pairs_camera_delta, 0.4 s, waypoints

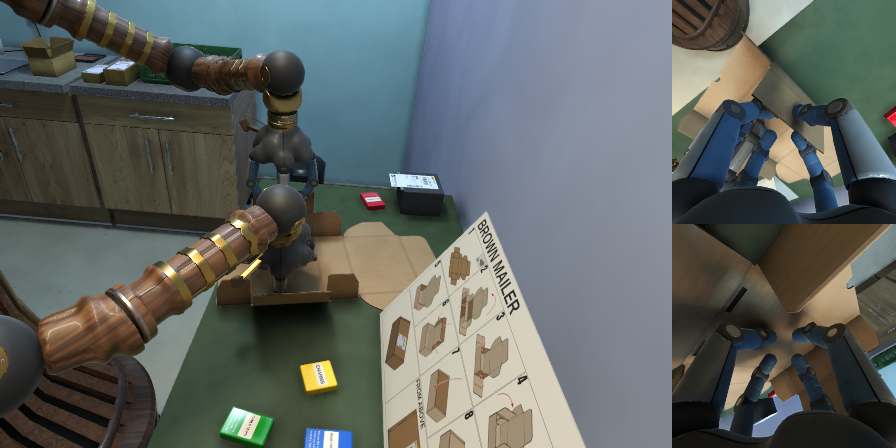R -124 86 978, -13 38 91, -8 -92 38, 39, tips 0 -28 178, 30 0 179, 0 30 179, -30 0 179. L -119 -54 1003, -7 81 59, -14 -59 79, 40, tips 0 30 179, 30 0 179, 0 -30 179, -30 0 179. Base. Camera 1453, 6 -83 -55

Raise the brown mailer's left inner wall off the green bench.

R: position x=-2 y=-3 z=+2 rotation rx=+0.2 ry=-0.3 rz=+0.2 grip=+16 thumb thumb_x=+0 thumb_y=-16 thumb_z=+6 index index_x=+0 index_y=+0 index_z=+0 middle middle_x=+0 middle_y=+0 middle_z=+0 ring ring_x=+0 ring_y=+0 ring_z=+0 | L: position x=-22 y=-40 z=-7 rotation rx=-2.1 ry=-1.0 rz=-9.0 grip=-20 thumb thumb_x=+0 thumb_y=-9 thumb_z=-4 index index_x=-13 index_y=+0 index_z=-6 middle middle_x=+0 middle_y=+13 middle_z=-6 ring ring_x=+13 ring_y=+1 ring_z=-6 | base forward=+0 left=+1 turn_left=+0.0
